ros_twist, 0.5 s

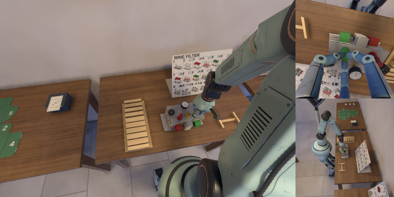R 296 -125 157, 0 -3 -100, 34 94 -3, 9, tips 0 -12 145, 11 6 145, -12 7 145. Base. Head -10 56. Camera 38 198 754, 55 -10 -83, -17 -98 0

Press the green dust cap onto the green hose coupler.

twist: {linear: {x: -0.001, y: 0.000, z: -0.008}, angular: {x: 0.00, y: 0.00, z: 0.00}}
gripper: {position: 0.014}
thumb: {thumb_x: 0.000, thumb_y: 0.002, thumb_z: -0.002}
index: {index_x: -0.003, index_y: -0.004, index_z: -0.006}
middle: {middle_x: 0.000, middle_y: -0.001, middle_z: 0.000}
cmd_vel: {linear: {x: 0.000, y: 0.000}, angular: {z: 0.000}}
head: {pan: 0.00, tilt: 0.00}
